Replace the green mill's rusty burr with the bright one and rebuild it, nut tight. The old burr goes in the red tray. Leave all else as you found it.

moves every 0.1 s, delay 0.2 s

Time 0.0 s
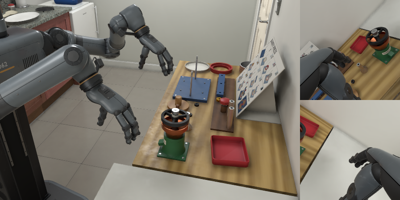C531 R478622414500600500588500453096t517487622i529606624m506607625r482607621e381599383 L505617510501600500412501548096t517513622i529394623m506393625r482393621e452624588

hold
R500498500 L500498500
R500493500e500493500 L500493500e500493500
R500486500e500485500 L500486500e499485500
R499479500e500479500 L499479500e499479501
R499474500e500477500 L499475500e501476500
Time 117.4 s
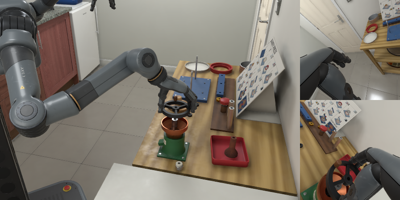C531 R522632455504600501599496517091t516495624i529603624m506603625r483598621e420609409 L440584634501600500411501454096t517513622i529394623m506393625r482393621e345591633

hold
hold
hold
R499502500
R499507500
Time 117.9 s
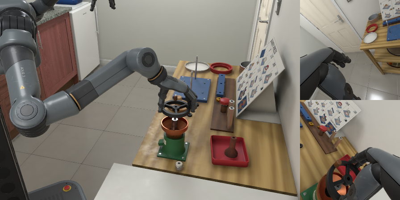C531 R522631455504600501599496517091t517495624i529603624m506603625r483598621e421609409 L440584634501600500411501454096t517513622i529394623m506393625r482393621e345591633

R500512500
R500514500
R499514500501500500500
R499515500
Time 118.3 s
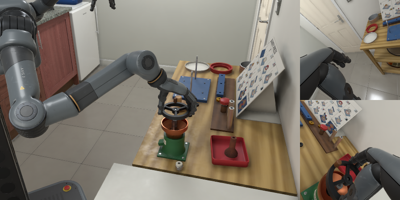C531 R522634455504600501599496517091t517495624i529603624m506603625r483598621e420610409 L440584634501600500411501454096t517513622i529394623m506393625r482393621e345591633

R500517500
R501515499
hold
hold
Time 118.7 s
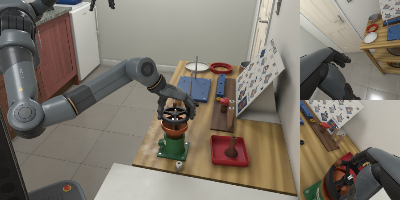C531 R522640455504600502599496517091t516496624i529603624m506603625r483598621e418611410 L439584634501600500411501454096t517513622i529394623m506393625r482393621e345591633

hold
hold
hold
hold
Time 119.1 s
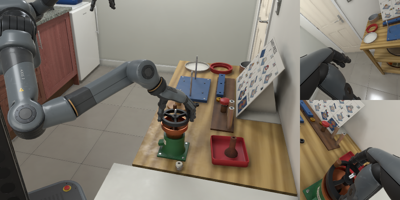C531 R522641455504600502599496517091t517495624i529603624m506603625r483598621e418612410 L440584634501600500411501454096t517513622i529394623m506393625r482393621e345591633

R500499500
R500501500
hold
hold
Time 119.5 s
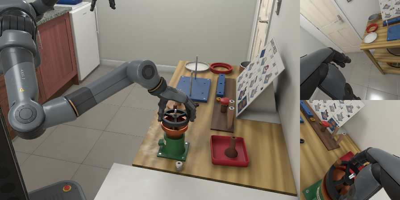C531 R522641455504600502599496517091t517495624i529603624m506603625r483598621e418612410 L440584634501600500411501454096t517513622i529394623m506393625r482393621e345591633

Rt501521502i500490503m500490501
Rt500507501i500497501m500497500
Rt500499500i500501500m500501500r500501500
Rt500499500m500501500r500502500
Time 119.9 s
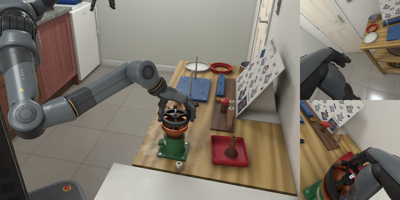C531 R522641455504600502598496517092t517495624i529604624m506603625r483598621e418612410 L440584634501600500411501454096t517513622i529394623m506393625r482393621e345591633

Rt500499500i500502499m500502500r500503500
Rt500499500i500502499m500502500r500503500
Rt500495499i501506498m500505499r499507500
R500500500t501488495i502515492m500509495r499512497
R500495500499500501500i501512492m500507496
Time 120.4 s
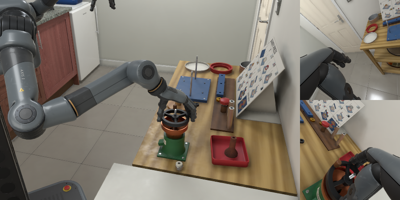C531 R522641455504600502598496517096t517491623i529604624m506605625r483601621e418612410 L440584634501600500411501454096t517513622i529394623m506393625r482393621e345591633

R500487500499500502500t500501500i500497501m500496501r500495501
R500475499499500503500t500502500i498484505m500489503r501488502
R500467495499499503500i499488505m500489503
R502473479499499501500t500500499i499491502m500491501r501491500
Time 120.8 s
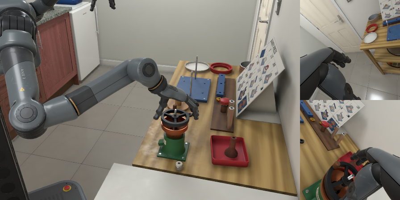C531 R522639455503600501599497517096t517481619i530613619m506612622r482610619e419611410 L440584634501600500411501454096t517513622i529394623m506393625r482393621e345591633

R504487461t500504502i499492500m500489500r501489500
R505503453t500509504i499488500m500488500r501487500
R505516455i499487500m500488500r501487500
R504532469t500509501i499487500m500488500r501488500
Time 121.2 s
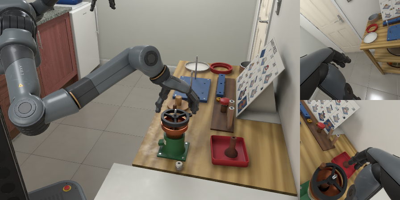C531 R523628446500600500598500518096t517485620i528597625m506597624r483594621e420606407 L440584635501600500411501454096t517513622i529394623m506393625r482393621e345591633

R503543484t500507500i499487500m500488500r501488500
R502550494t500510500i499488500m500488500r500495500
R501551498t499513500i500495500m500495500r500495500
R500546500t499513500i500496500m500495500
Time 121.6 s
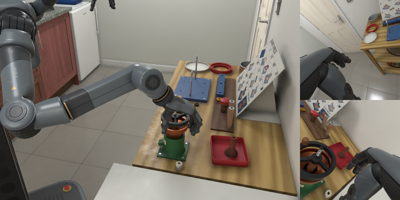C531 R524641432500600500598500518068t517496623i527580624m506581624r485578621e416608407 L440584634501600501411501454096t517513622i529394623m506393625r482393621e345591633

R500540500t500513500
R500529500t500513500
R500518500t500503500i500498500
R500508500t501510499i499493499m500497499
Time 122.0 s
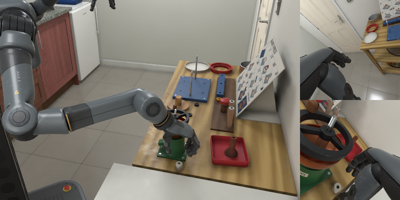C531 R524661432500600500598500518045t517511623i526573624m506573624r485573621e413614411 L440584634501600500411501454096t517513622i529394623m506393625r482393621e345591633

Rt500503500i500500501m500500501
Rt500507499i500498500m500499500
Rt500500501i500504500m500501500
R500501500500501500500m500501500
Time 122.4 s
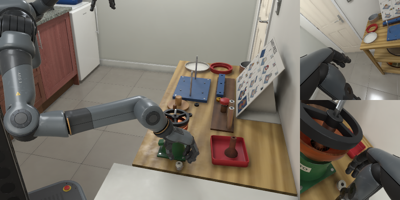C531 R524666432500600500598500518032t517521623i526569624m506571624r485573621e413616412 L440584634501600500411501454096t517513622i529394623m506393625r482393621e345591633

R499506501
R497512501t500499500
R498515500
R499514499t500505499i500498500m500497500r500497500
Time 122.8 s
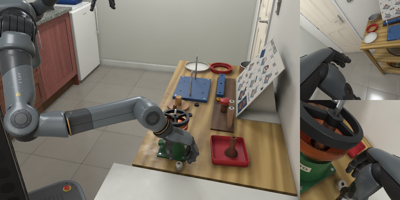C531 R524667432500600500599500517035t517521624i526573624m506572625r485573621e413616413 L440584634501600500411501454096t517513622i529394623m506393625r482393621e345591633

R500508500t500506500i500496500m500495500r500495500
R500504500m500495500
Rt500504500i500496500m500495500r500495500
Rt500504500i500496500m500495500r500495500
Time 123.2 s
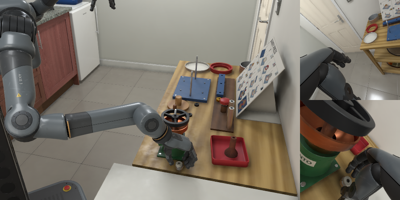C531 R524672432500600500599500517029t517525623i526571624m506570625r485570621e412618414 L440584634501600500411501454096t517513622i529394623m506393625r482393621e345591633

Rt500504500i500496500m500495500r500495500
Rt500504500i500496500m500495500r500495500
Rt500505500i500496500m500495500r500495500
Rt499500500i500496501m500499500r500495500
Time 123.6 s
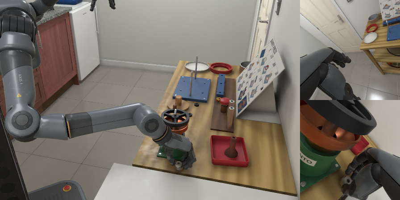C531 R524672432500600500599500517019t517529624i525566624m506564625r486564621e412618414 L440584634501600500411501454096t517513622i529394623m506393625r482393621e345591633

Ri500496500r500495500
Rt500503499i500499500m500498499r500496500
Rt501509498i500499499m500496499
Rt502512497i500497499
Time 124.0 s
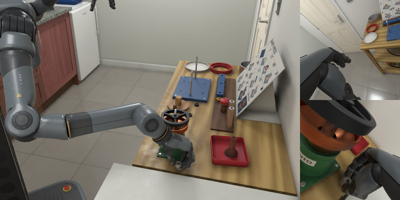C531 R524672432500600500599500517016t517529624i525562625m506562625r486558621e412618414 L440584634501600500411501454096t517513622i529394623m506393625r482393621e345591633

hold
Ri500495498m500495498
Rt500505499i500497499m500496499
Rt500502500i500499500m500498500
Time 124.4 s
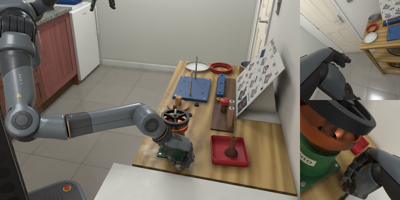C531 R524672432500600500599500517013t517533623i525562625m506562625r487556621e412618414 L440584634501600500411501454096t517513622i529394623m506393625r482393621e345591633

Rt500499500i500501500m500501500
Rt500499500i500502500m500502500r500501500
Rt500498499i500503500r500503500
Rt500498500i500503501m500503500r500504500
Rt500495500i500505500m500505500r499506500
Rt500492500i501507500m500508499r499511500
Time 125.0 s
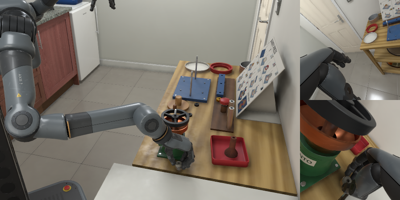C531 R524672432500600500599500517017t517530623i525564625m506563626r486558621e412618414 L440584634501600500411501454096t517513622i529394623m506393625r482393621e345591633

Rr499511500
Rt500496500i500503500m500503499
hold
hold
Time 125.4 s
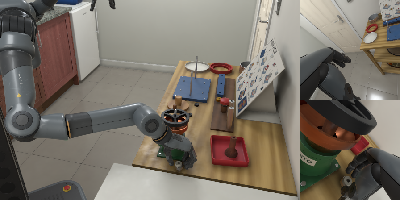C531 R524672432500600500599500517032t517523623i526571625m506571625r485569621e412618414 L440584634501600500411501454096t517513622i529394623m506393625r482393621e345591633

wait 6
R500501500t500502500i500498500m500499500r500499500
Rt500505500i499494500m500495500r500495500
R500501500t500505500
Rt500505500i499494500m500495500r500495500
Rt500504500i499494500m500495500r500495500
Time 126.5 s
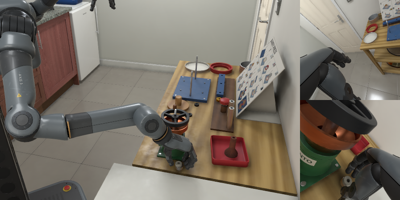C531 R524673432500600500599500517029t517524624i526569625m506570624r485569621e413618414 L440584634501600500411501454096t517513622i529394623m506393625r482393621e345591633

Rt500504500i499494500m500495500r500495500
Rt500504500i499494500m500495500r500495500
Rt500499500i500498499m500498500r500495500
Rt500505499i500497499r501494500
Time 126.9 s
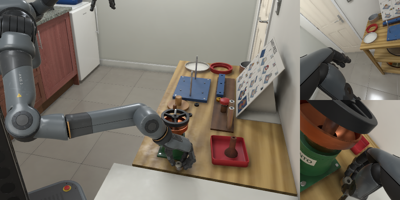C531 R524673432500600500599500517017t517529624i525562625m506563625r486563621e413618414 L440584634501600500411501454096t517513622i529394623m506393625r482393621e345591633

Rt501510497i500495498m500499499
Rt501514496i499493498m500498499
hold
Ri499492497m500496498r500499500
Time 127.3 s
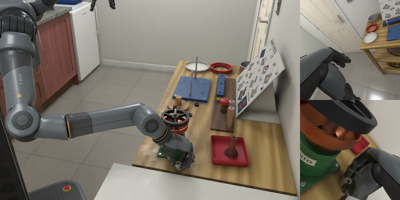C531 R524673432500600500599500517015t517530624i525560625m506562625r487556621e413618414 L440584634501600500411501454096t517513622i529394623m506393625r482393621e345591633

Rm500495498
hold
R500501500
hold
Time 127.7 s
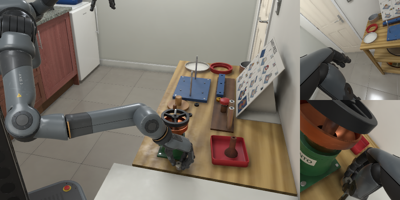C531 R524673432500600500599500517014t516531623i525560625m506562624r487555621e413618414 L440584634501600500411501454096t517513622i529394623m506393625r482393621e345591633

hold
R500495500
R500488500
R500476500
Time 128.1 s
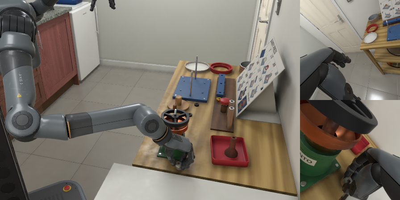C531 R524673432500600500599500517014t516531623i525560625m506562624r487555621e413618414 L440584634501600500411501454096t517513622i529394623m506393625r482393621e345591633

R499464501
R499454501
R499450500
R499449500
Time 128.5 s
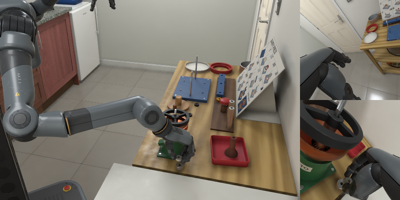C531 R524663432500600500599500517014t516531623i525560624m506562624r487555621e412615412 L440584634501600500411501454096t517513622i529394623m506393625r482393621e345591633

R499448502t503512497i499493498
R499450507
R499454514e512485493
R498468526
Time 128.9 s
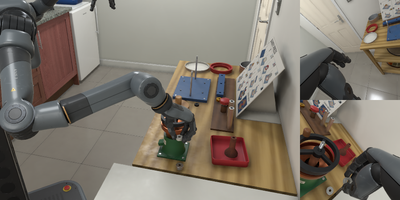C531 R524641432500600500599500517014t516531623i525560624m506562624r487555621e414609407 L440584634501600500411501454096t517513622i529394623m506393625r482393621e345591633

R498483536
R498493540t500508498i500495499
R498498538i500497499m500499500r500499500
R498501528t498496503i500500502m500498502r500497500
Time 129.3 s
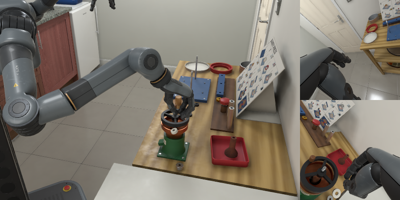C531 R523627442500600500599500517000t519540621i524554623m506558623r487555621e420605406 L440584634501600501411501454096t517513622i529394623m506393625r482393621e345591633

R499501513t499497503i500499502
R499500503t499499502i500498501m500497501
Rt500504501i500497500m500495500
Rt500504499i500497499m500498499
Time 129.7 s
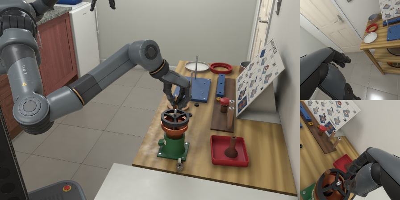C531 R523627454500600500599500516001t517538623i524554625m506557625r487552621e424606408 L440584635501600500411501454096t517513622i529394623m506393625r482393621e345591633

Rt501509497i500494498m500497499
Rt501511496i499493497m500497499
Rt501505499i500497499m500498500
Rt501502500i500499500
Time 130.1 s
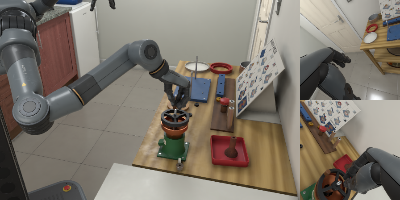C531 R523626454500600500599500517000t517541624i524552625m506553624r487552621e424606408 L440584634501600501411501454096t517513622i529394623m506393625r482393621e345591633

Rt500492502i501512503m500497497r500497498
Rt500477503i503528503m500488477r501487485
Rt500455500i504542500m500489460r501483464
Rt501462499i504539497m500498459r500491456
Rt501471496i503526495r499501467
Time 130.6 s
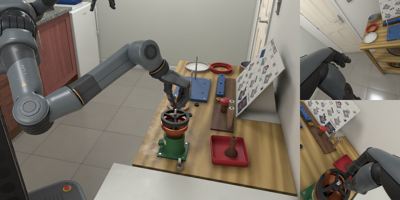C531 R523626454500600500599500517006t517533625i525565628m506545617r487546616e424606408 L440584634501600500411501454096t517513622i529394623m506393625r482393621e345591633

R500500500t500484496
hold
Rr500502497
Rt500502501i500498501m500500499r500502497
